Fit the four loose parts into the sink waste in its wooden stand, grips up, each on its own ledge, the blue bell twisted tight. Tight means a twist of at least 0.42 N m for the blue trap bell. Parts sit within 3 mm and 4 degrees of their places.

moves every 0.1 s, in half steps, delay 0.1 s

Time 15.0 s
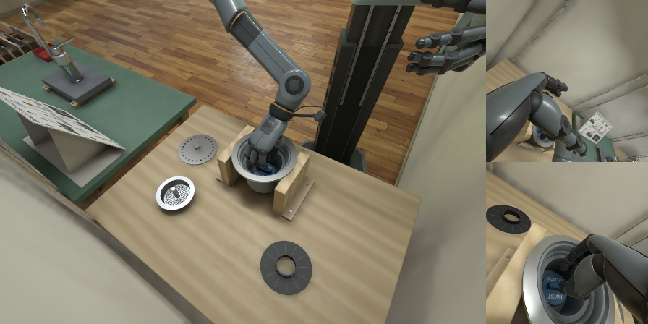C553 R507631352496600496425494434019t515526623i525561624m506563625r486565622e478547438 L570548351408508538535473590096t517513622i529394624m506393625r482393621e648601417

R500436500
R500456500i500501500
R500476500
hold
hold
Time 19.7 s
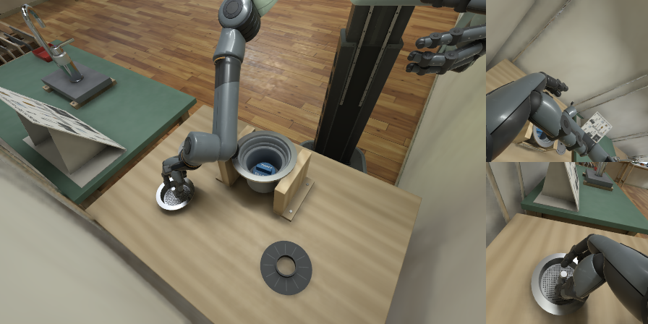C553 R435655345477591466434511574017t517520624i525563625m506544575r487540566e494568417 L570548352408508538535473590096t517513622i529394624m506393625r482393621e648601417

Rt500513500i500496500
Rt500502499i500497499
R500498500t500505498i499491498m500500499r500500499
Rt501508497i499487496m500500497r500500497
Rt501512497i499487496
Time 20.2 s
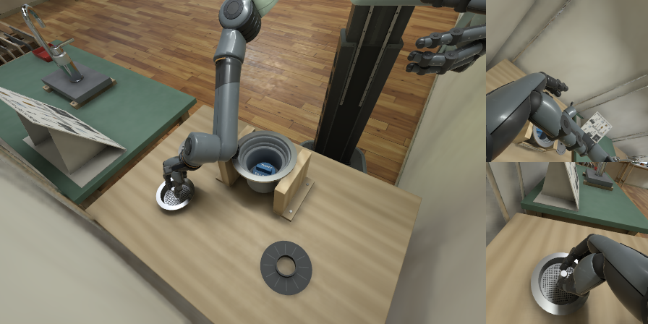C553 R436655345477591466434511574005t516529623i524557625m506544574r487540566e494568417 L570548351408508538535473590096t517513622i529394624m506393625r482393621e648601417

R502484500500498500500t502513497m500500497r500500497
R504458501500496500500i499489496m500500497r500500497
R511430505500492500500m500500497e457458542
R525408507500488500500t503511497m500500497r500500497e450442553
R537398509500482498500t503510498m500500497r500500497
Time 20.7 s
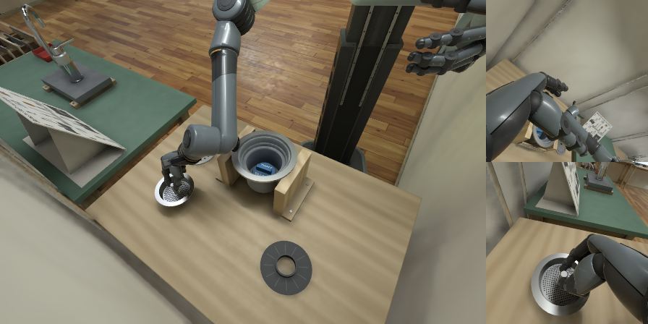C553 R437644345478591465431511571003t515531623i524556625m506544569r487540561e486560426 L570548351408508538535473590096t517513622i529394624m506393625r482393621e648601417

R543396509500480498500t503509498i499490496m500500497
R550398510500478500500t503508498m500500497r500501497
R556404511502474500500t503507498i499491497m500500497
R570426513502472498500i499492497m500501498e481440539
R591454517500472498500t503507498r500502499e486450536
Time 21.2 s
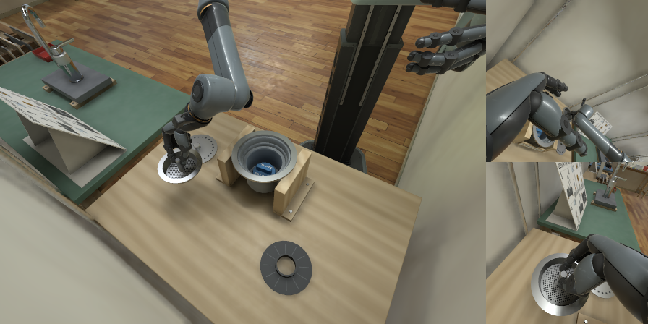C553 R451617348486591461417511555004t516530624i524556625m506544565r487541557e477543440 L570548351408508538535473590096t517513622i529394624m506393625r482393621e648601417

R603480521500474500500e493472527
R609494520502474500500t503510498i499491497e497486521
R611498518502474498500t503512497i499490496e499496510
R611502520502476498500t503513497i499489496e501506506
R607502521500478500500t503510497e502516504
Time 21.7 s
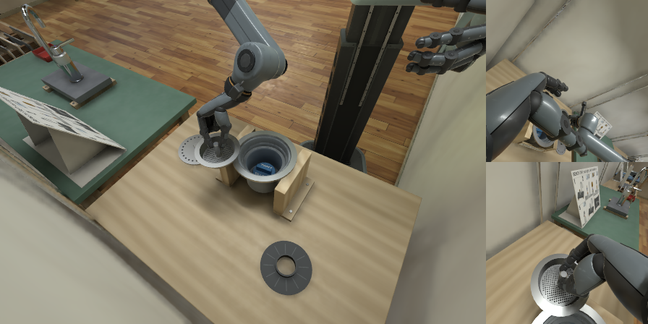C553 R483613354497591459406511532004t516530623i524556625m506545564r486543556e476540445 L570548351408508538535473590096t517513622i529394624m506393625r482393621e648601417

R607506521500480498500i499489496
R593512516500482498500e510544499
R566522510500486500500t503509498i499490496m500500499e513556506
R535522506500492500500e513544504
R512510502e506520503
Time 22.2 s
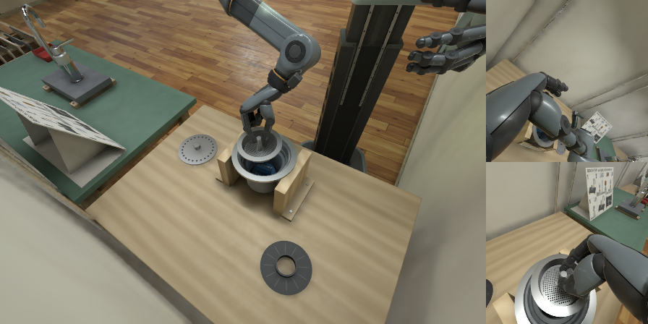C553 R503617357503591459402511518004t516530623i524555625m506545563r486543556e479551445 L570548352408508538535473590096t517513622i529394624m506393625r482393621e648601417

Rt503511497i499490496
hold
hold
R500520498t503512497i499488495e508522503
R499542496500500502500e517544506
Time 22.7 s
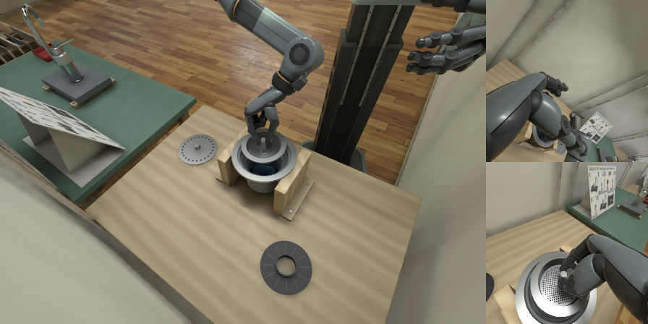C553 R504618357503591459402511518004t516530623i524555625m506545563r486543556e480553445 L570548352408508538535473590096t517513622i529394624m506393625r482393621e648601417

R500554498e521550505
R502556498e526554511
R502552500e528554515
R500540500e524544515
R500528502e515526508
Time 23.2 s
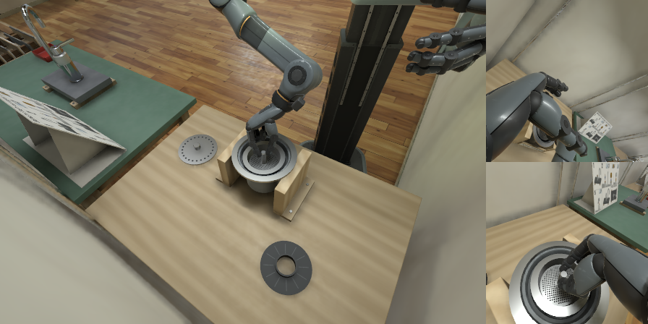C553 R504632357502591460402510518004t516530623i524555625m506545563r486543556e486567448 L570548351408508538535473590096t517513622i529394624m506393625r482393621e648601417

R500518502
R500510500
hold
hold
hold
Rt502506499i500494498
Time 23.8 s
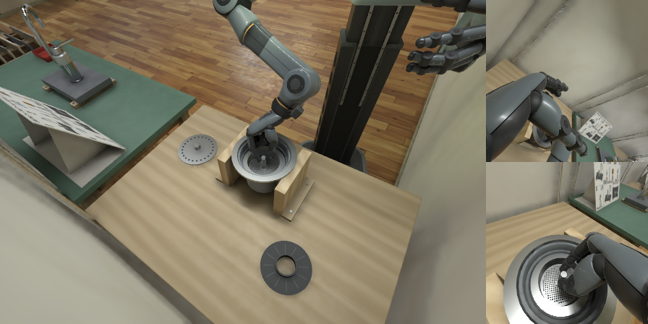C553 R504635357502591459402510518004t516529623i524555625m506545563r486543556e487569449 L570548352408508538535473590096t517513622i529394624m506393625r482393621e648601417

R500498500t500501500i500499500
R500496500t500499500i500501500
R500492500t500499500i500502500
R502474500t500498500i500502500
R502454498t500497500i500503500
R502432486500498502500t501492500i501512500m500499504r500498504
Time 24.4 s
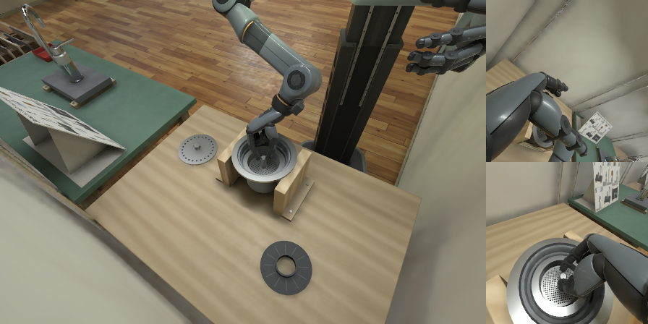C553 R504630356502591459402510518008t516527624i524558625m506545563r486543556e486567449 L570548351408508538535473590096t517513622i529394624m506393625r482393621e648601417

R506422467t501488500i502516500m500498507r500497506e491484473
R512444436498498502500t501484500i502519500m500499509r500497507e503502445
R517474409496496501500t501482500i502519500r500499506e519522425
R521494397496496501500t500481500i502518500m500501505r500500504e528528416
R521498395496496502500t500484500i502518499e533522413
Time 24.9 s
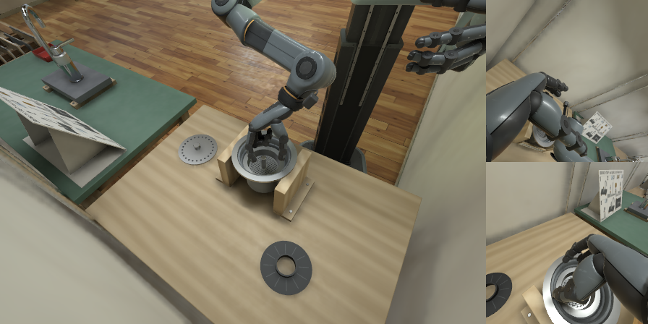C553 R507618338502591458402509515043t517505624i527585626m506544573r487540565e489569434 L570548352408508538535473590096t517513622i529394624m506393625r482393621e648601417

R519500397t500485499i501514500r500500502e538516415
R519500399496496501500t500488498i501513499m500500501r500500501e540510418
R521500399496496501500t500493498i501508499e540504420
R520506401496496502500t500498499e545500422
R517526409494496503500e548502433
